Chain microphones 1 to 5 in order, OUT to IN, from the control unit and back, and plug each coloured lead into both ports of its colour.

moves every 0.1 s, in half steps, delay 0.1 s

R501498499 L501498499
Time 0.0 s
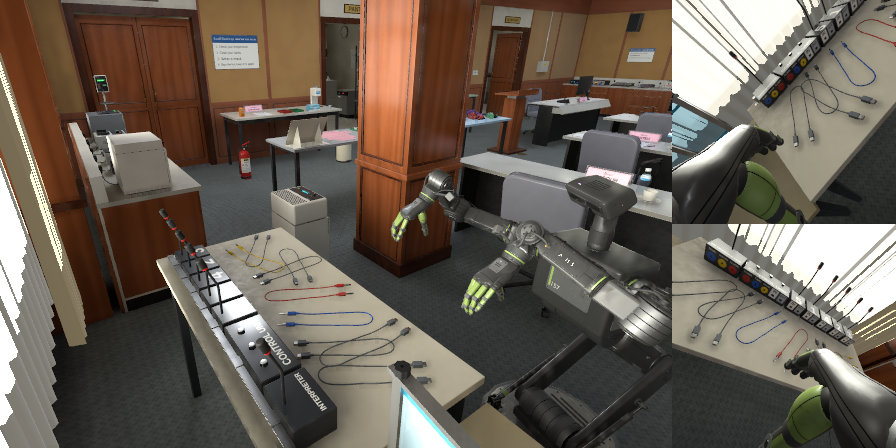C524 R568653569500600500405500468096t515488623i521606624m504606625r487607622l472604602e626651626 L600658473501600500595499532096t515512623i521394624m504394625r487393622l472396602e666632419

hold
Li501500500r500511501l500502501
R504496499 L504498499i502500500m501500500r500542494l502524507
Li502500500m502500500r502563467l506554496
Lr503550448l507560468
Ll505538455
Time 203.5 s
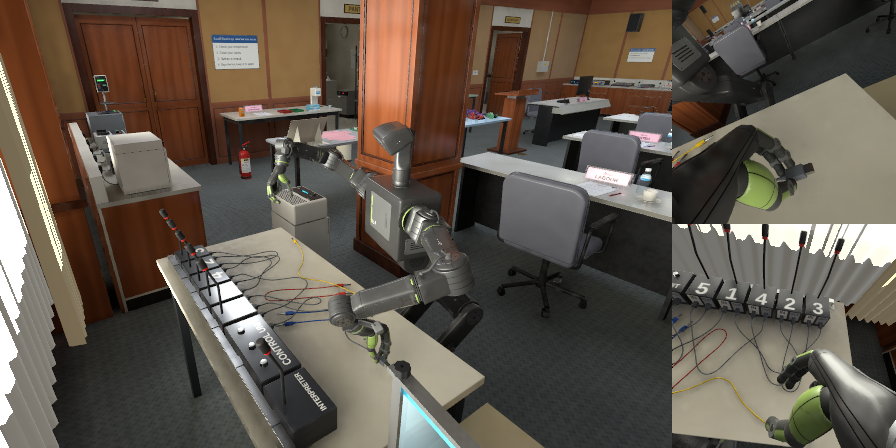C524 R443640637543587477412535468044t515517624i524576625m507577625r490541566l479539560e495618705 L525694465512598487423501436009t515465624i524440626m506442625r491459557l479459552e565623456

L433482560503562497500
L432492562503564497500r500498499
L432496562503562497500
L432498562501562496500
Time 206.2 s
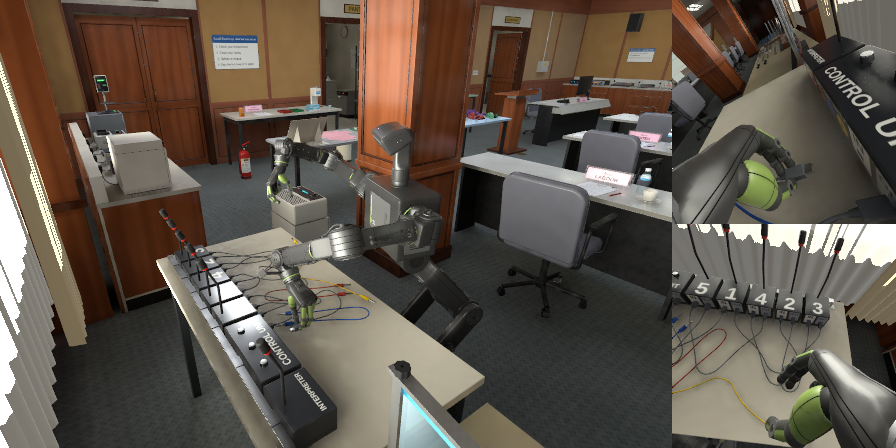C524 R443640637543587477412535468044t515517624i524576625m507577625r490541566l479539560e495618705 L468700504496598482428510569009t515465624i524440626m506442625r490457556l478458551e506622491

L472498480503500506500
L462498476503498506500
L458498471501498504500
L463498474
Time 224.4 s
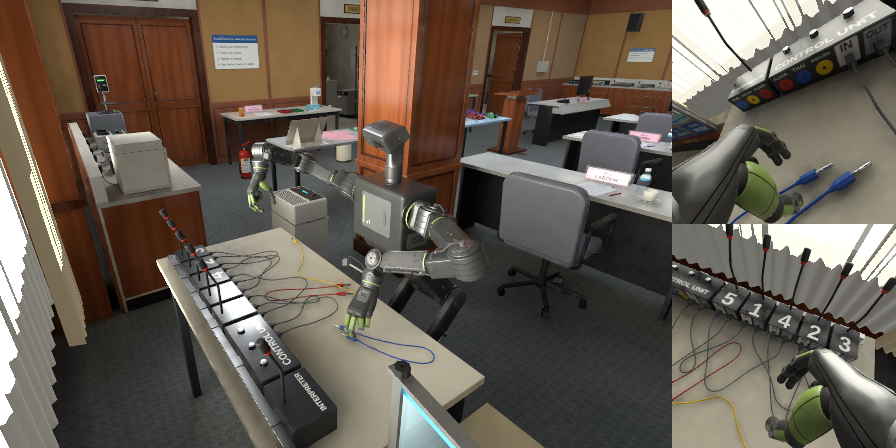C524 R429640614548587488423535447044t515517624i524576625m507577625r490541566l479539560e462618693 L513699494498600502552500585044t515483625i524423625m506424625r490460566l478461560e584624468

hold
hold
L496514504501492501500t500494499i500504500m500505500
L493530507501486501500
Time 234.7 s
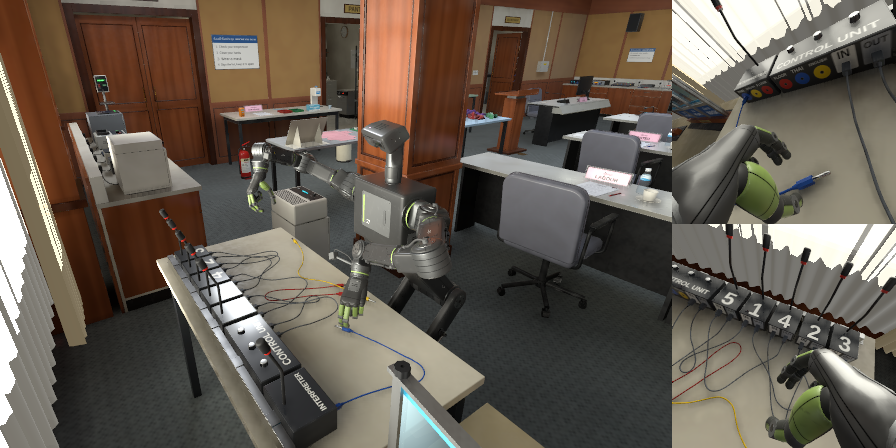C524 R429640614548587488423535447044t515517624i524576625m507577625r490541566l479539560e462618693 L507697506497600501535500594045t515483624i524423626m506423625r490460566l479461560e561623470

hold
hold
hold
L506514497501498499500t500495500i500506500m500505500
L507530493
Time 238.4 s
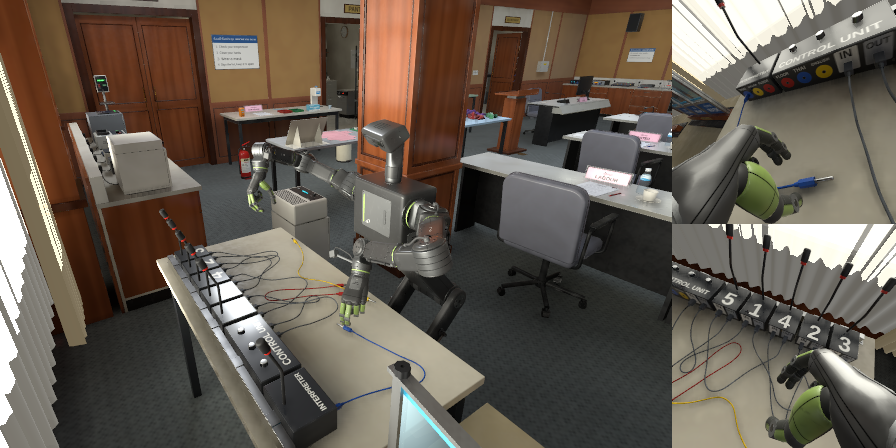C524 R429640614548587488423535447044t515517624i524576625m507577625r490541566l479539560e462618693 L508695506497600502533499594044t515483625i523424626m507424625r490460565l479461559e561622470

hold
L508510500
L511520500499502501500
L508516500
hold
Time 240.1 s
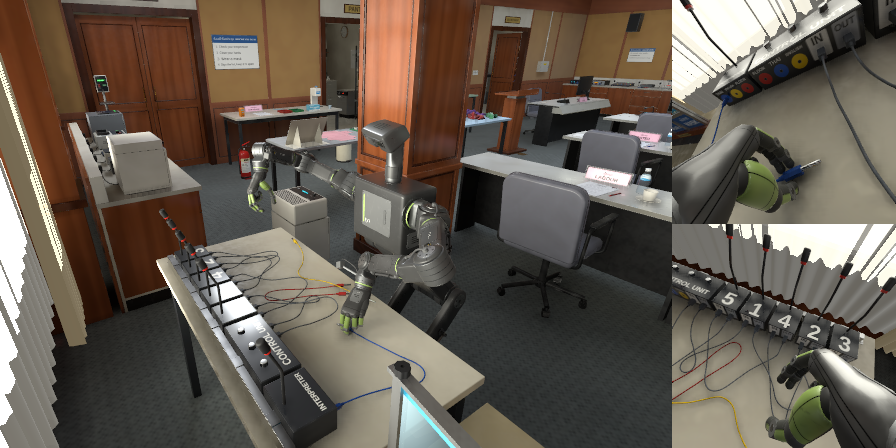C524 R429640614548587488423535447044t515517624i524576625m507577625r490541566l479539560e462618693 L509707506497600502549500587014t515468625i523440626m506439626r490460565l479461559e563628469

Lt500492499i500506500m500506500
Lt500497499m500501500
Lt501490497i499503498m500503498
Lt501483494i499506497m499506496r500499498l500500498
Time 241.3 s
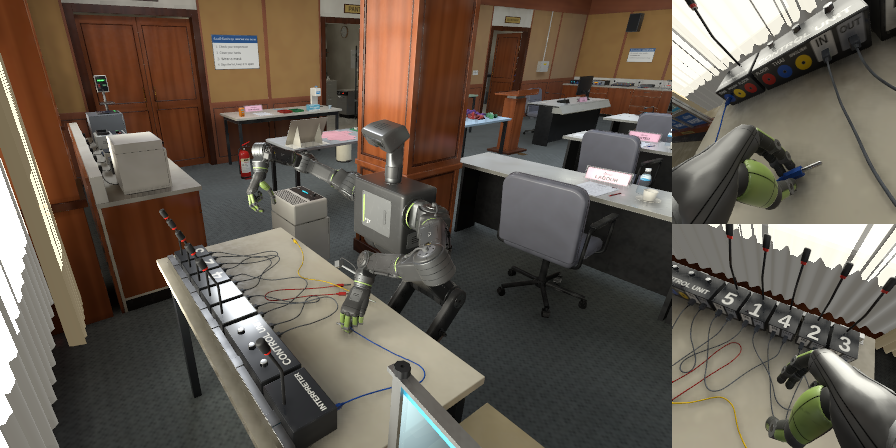C524 R429640614548587488423535447044t515517624i524576625m507577625r490541566l479539560e462618693 L508703505497600502544500590007t515465625i524442626m506442625r490459559l479460553e563626470

L485442482500444500500r500499498l500499498
L473448470500434500500t502486495i498507497m500506497
L465460462500432500500t502484495i498508497m500507497r500499499l500499499e456468518
L459480456500432500500t502482494i498509497m499508497r500499499e448470524
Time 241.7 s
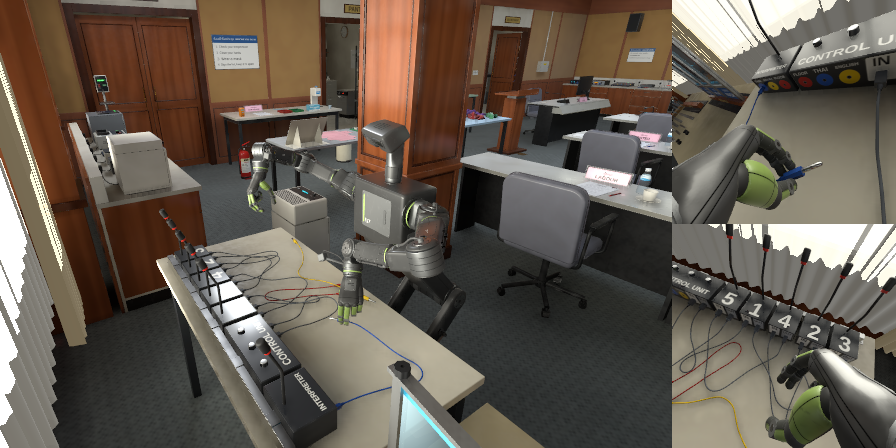C524 R429640614548587488423535447044t515517624i524576625m507577625r490541566l479539560e462618693 L503693500497600501506499600008t515465625i523442625m507442625r490459557l478459551e557623471

L456494453500432500500t502484495i499508497m499507497r500499499e446478525
L456508453500432500500t502483494i499509496m499508496r499499499e446488525
L458520454500434500500t502482493i498510496e446512525
L463526463500442500500e457522520
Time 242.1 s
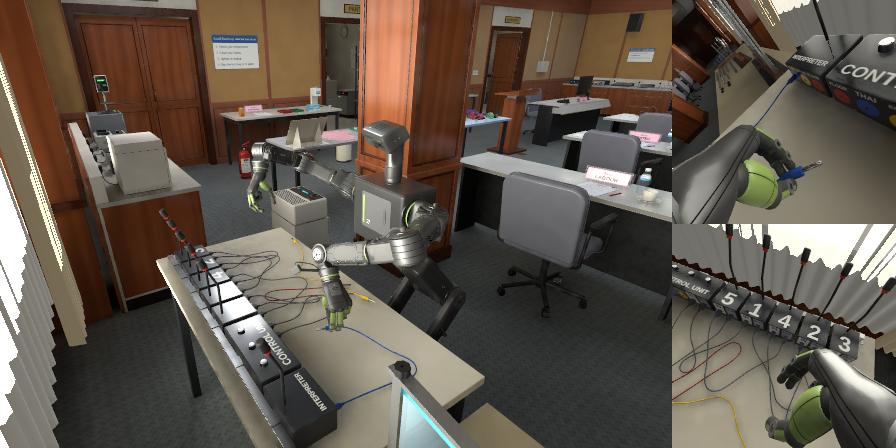C524 R429640614548587488423535447044t515517624i524576625m507577625r490541566l479539560e462618693 L493693490497600499456500590007t515465625i524442625m506442625r490458556l478458551e546618476

L472528469500452500500r500499500e462530518
L478526474499472501500
L482524481
L490514490t502484495i499509497m500506497
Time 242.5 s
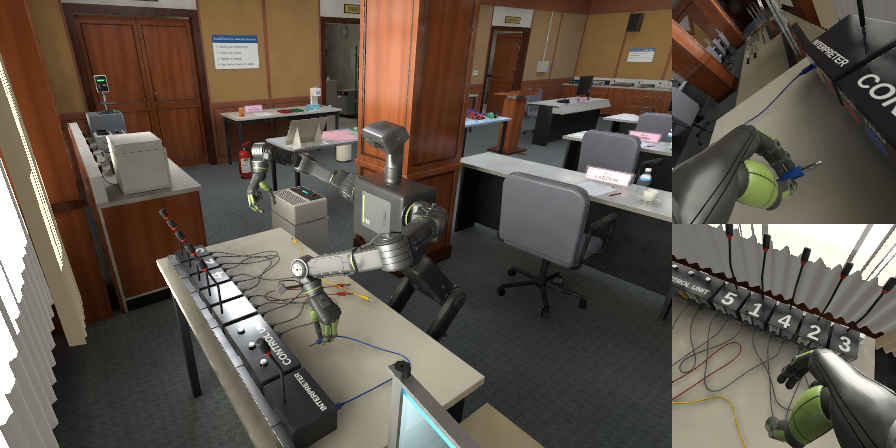C524 R429640614548587488423535447044t515517624i524576625m507577625r490541566l479539560e462618693 L486700484497600498432499573007t515465624i523442625m506443625r490457556l478458551e537624480

Lt501487496i499507498m500505498
hold
hold
L487498490500498500500
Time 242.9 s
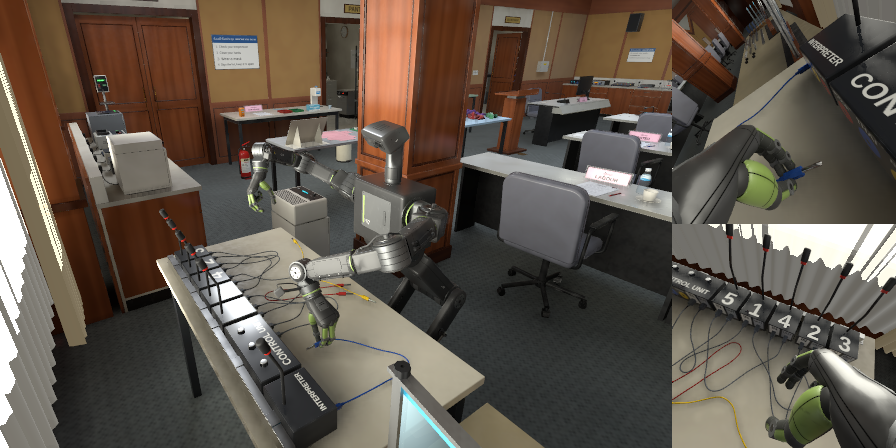C524 R429640614548587488423535447044t515517624i524576625m507577625r490541566l479539560e462618693 L486701484497600498432499573008t515465625i523442626m506442625r490457556l478458551e537625480

L469496480
L459496473501498499500
L459498473
L465498476500498500500
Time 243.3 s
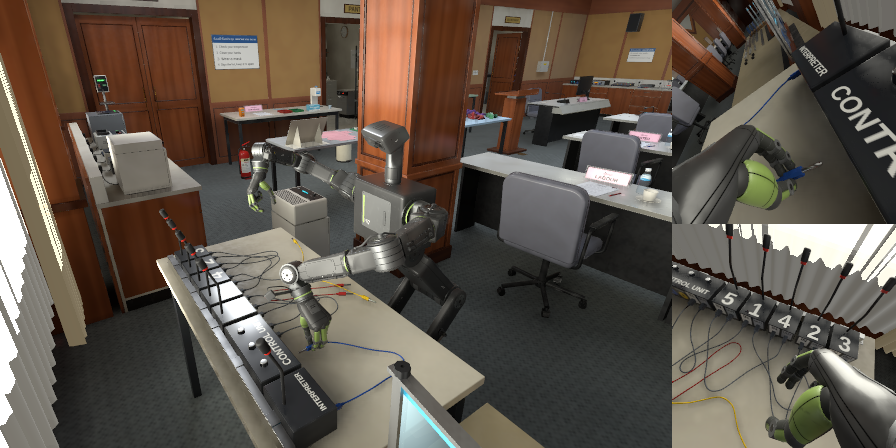C524 R429640614548587488423535447044t515517624i524576625m507577625r490541566l479539560e462618693 L479701479498600499431500572008t515465625i523442626m506442625r490457556l478458551e533626483

L472496480t502487496
L483496486
L492498491
L494500494i499508497
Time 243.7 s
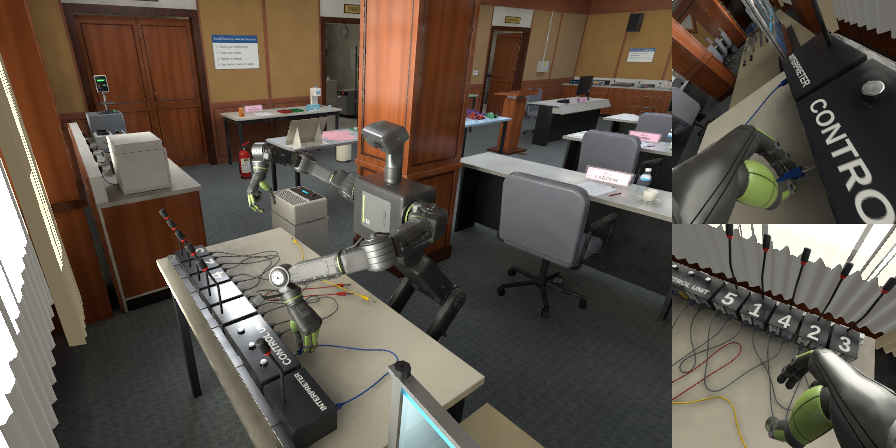C524 R429640614548587488423535447044t515517624i524576625m507577625r490541566l479539560e462618693 L473700475498600499430500572008t515465625i523442626m506442625r490457556l478458551e528627486

L494498494
L494498494
L494498494
hold
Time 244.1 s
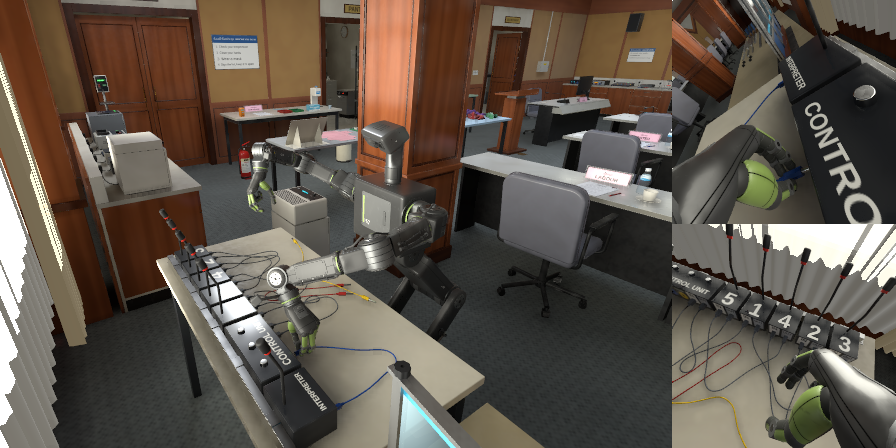C524 R429640614548587488423535447044t515517624i524576625m507577625r490541566l479539560e462618693 L471700474498600499430500572008t515465625i524443625m506442625r490457556l478458551e527628487

hold
hold
L496498496t503478491i497512495m500510495r500500501l501500501
L489498491t505466484i496518492m499515492
L486498491t505463482i496519491m499517491
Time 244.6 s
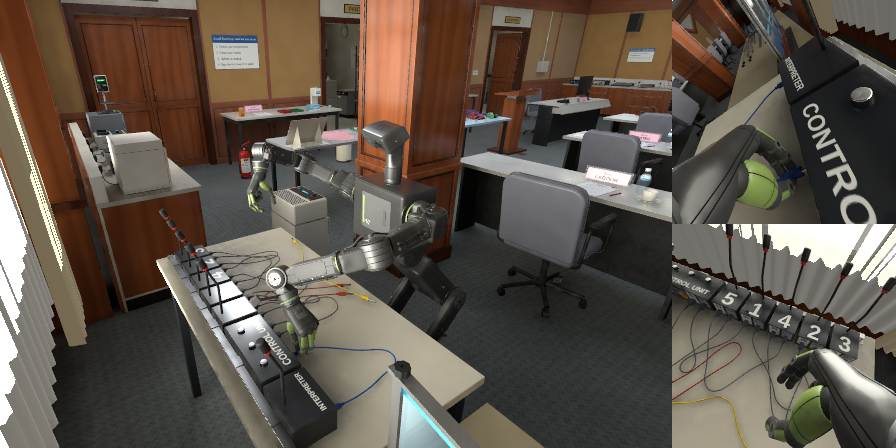C524 R429640614548587488423535447044t515517624i524576625m507577625r490541566l479539560e462618693 L470700474498600499430500572007t515465625i524443625m506442625r490457556l478458551e526628488

L485498490t507460478i496522489m498519489r500500499l500500499
L485500490t508457474i497525487m497521487
L480500489t508453469i496526486m495523486
L477500489
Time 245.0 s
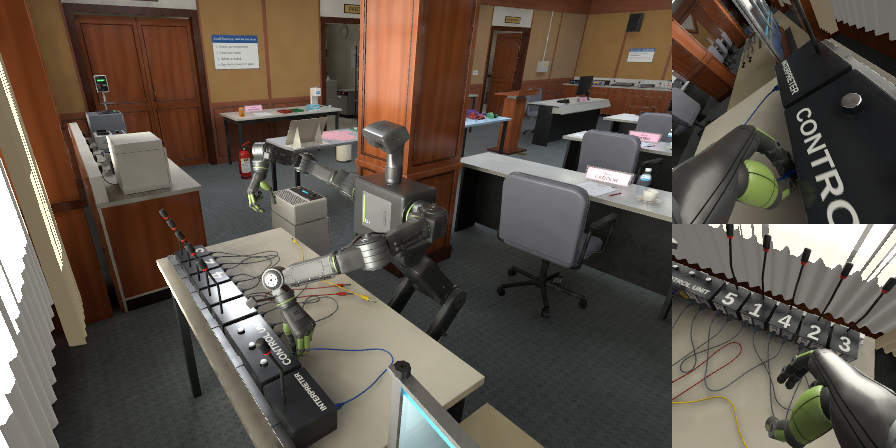C524 R429640614548587488423535447044t515517624i524576625m507577625r490541566l479539560e462618693 L468700472499600499430500571005t515463624i524443625m509443625r490457556l478458551e524629490

L477502489t508454470
L477502489
L475502486t509454469i495524488
L475502486
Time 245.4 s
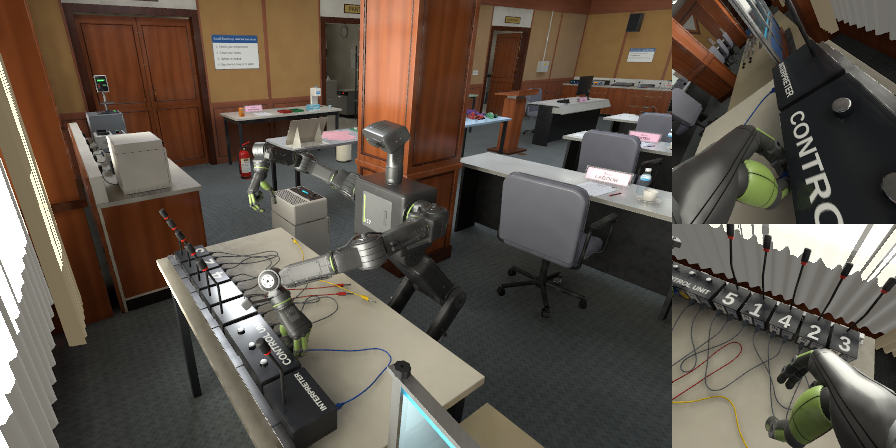C524 R430640615547587488423535447044t515517624i524576625m507577625r490541566l479539560e462618693 L466700471500600499430501571005t513462624i524443625m507442625r490457556l478458551e521631493

L477502489
L490502493
L504500499
L507500501
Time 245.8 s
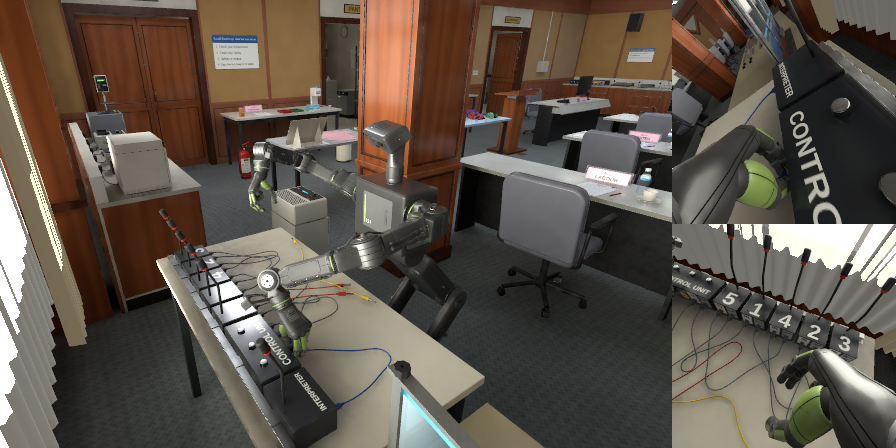C524 R430640615547587488423535447044t515517624i524576625m507577625r490541566l479539560e462618693 L466700471500600499430501571005t513462623i523442625m506442625r490457556l478458551e521631493

L508500503
hold
L506500503
hold
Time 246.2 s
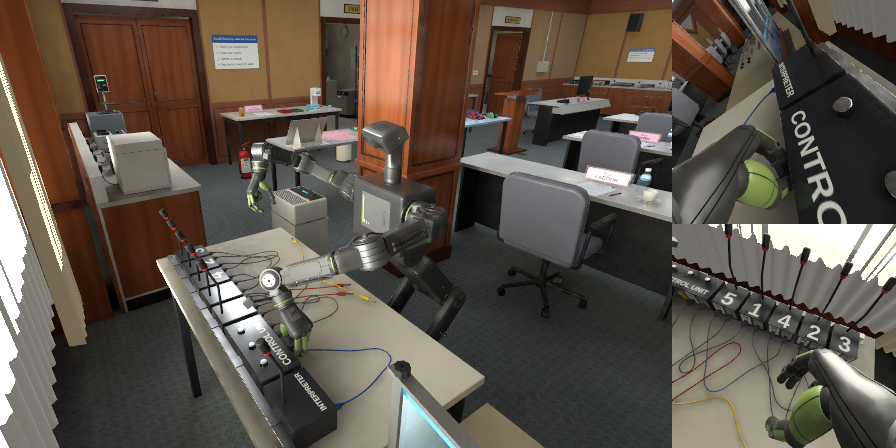C524 R428641614548587488423535447044t515517624i524576625m507577625r490541566l479539560e462618693 L466700471498600498430500572005t515462624i523442625m507442625r490457556l478458551e523629490

Lt508453469i495526487m497525485
Lt508454471m497524486
L503500500t505466482i497516493m498515492r500501502l500501501
L500500500t501495497i499497499m499496498r500501504l501502505
L500500500t500518501i500483500m500483500r500503507
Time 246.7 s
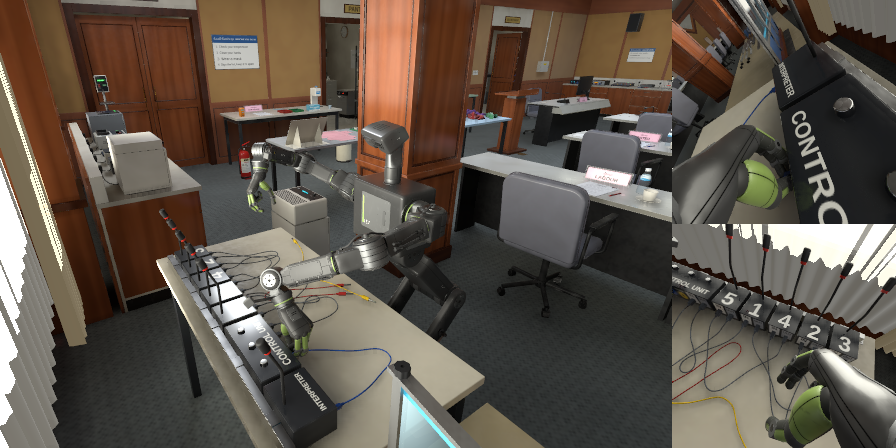C524 R429640614548587488423535447044t515517624i524576625m507577625r490541566l479539560e462618693 L467700471498600498430500572005t515463624i524442625m506442625r490458557l478459552e523629491

L503494500t500522501i500481500m500481501r500502507l501501507
L511476503t500523500i500484500m500485501r500501505
L520456514500498500500t500509500i500495500m500495500r500500502l500501502
L537442537500480500500t500501500r500500502l500500501e518456487
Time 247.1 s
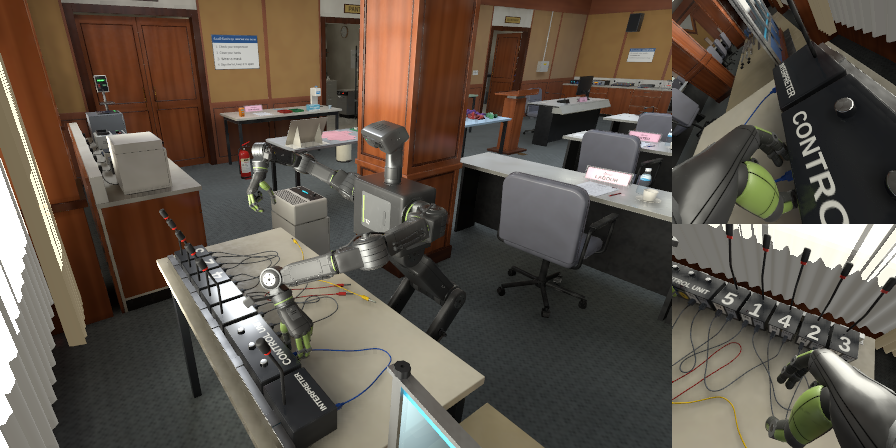C524 R429640614548587488423535447044t515517624i524576625m507577625r490541566l479539560e462618693 L467699472498600499430500572043t515482624i524424625m506424625r490460564l479461559e524628490

L553442560500460500500e516438496
L565460580500444500500e511446500
L569484590500432500500e507464501
L572496595501426499500e510478496
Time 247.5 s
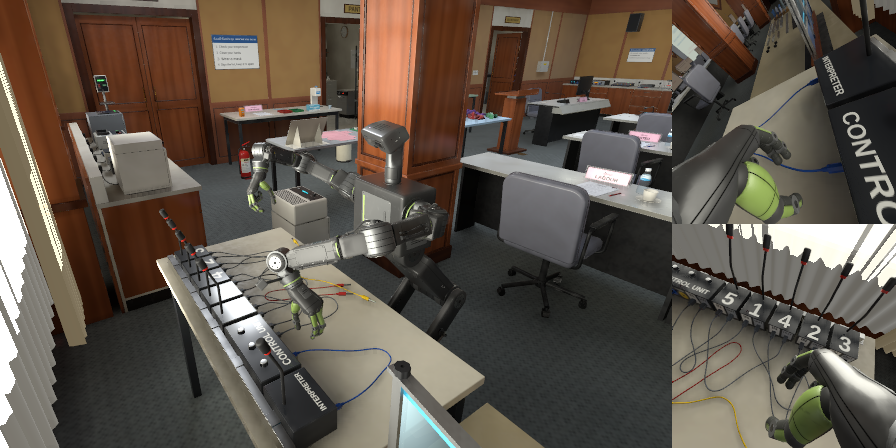C524 R429641614548587488423535447044t515517624i524576625m507577625r490541566l479539560e462618693 L477688484498600498414499552045t515483624i524423625m506423625r490460566l478461560e528617488

L570500594501426499500
L572500595501426499500
L573498597501426499500
L571498598501424499500
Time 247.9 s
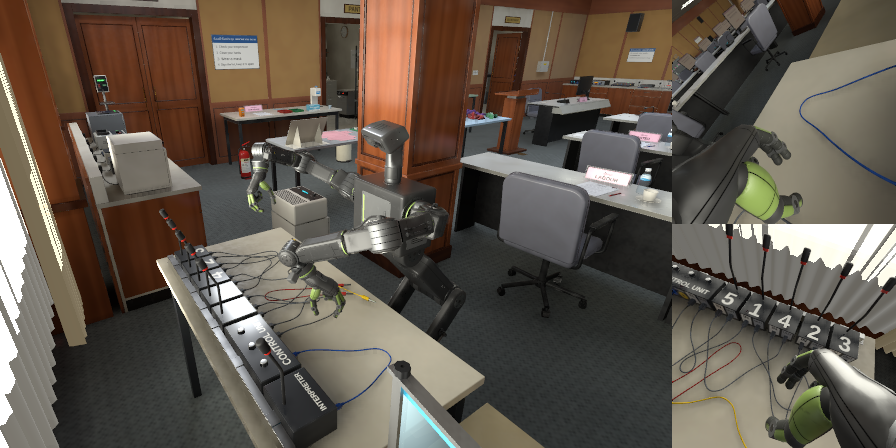C524 R429640614548587488423535447044t515517624i524576625m507577625r490541566l479539560e462618693 L492688504499600497400499500045t515483624i524423625m506423625r490460566l479461560e532614485

L571498598501424499500
L570500597501426499500
L569502595501426501500
L569510595503426500500
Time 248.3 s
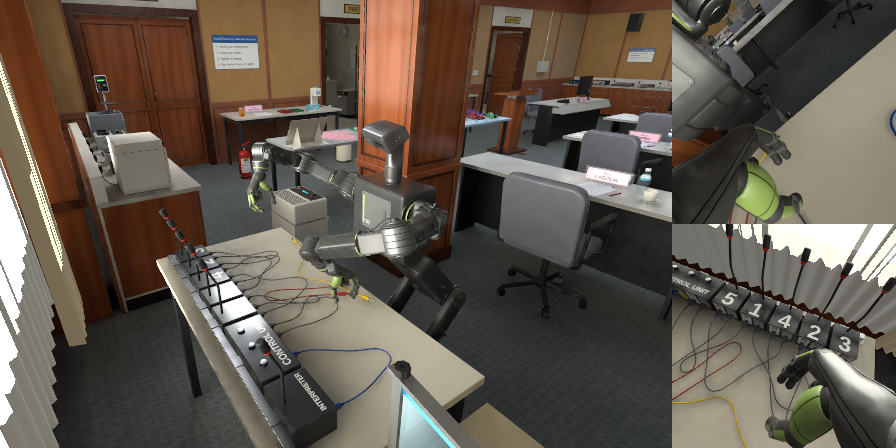C524 R429640614548587488423535447044t515517624i524576625m507577625r490541566l479539560e462618693 L508688528502600497419499442045t515483624i524423625m506423625r490460566l479461560e544613478

L564520588503430500500
L555532575503446500500
L541538558503464500500
L528536540501482499500
